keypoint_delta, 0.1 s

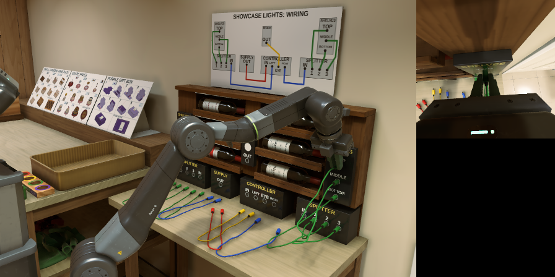R 403 363 1068, 36 85 38, 72 0 -69, 12. Base. Camera 1414, 0 26 97, 100 -1 0

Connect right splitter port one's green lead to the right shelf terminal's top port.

R500501501489498514515498489 B500500500
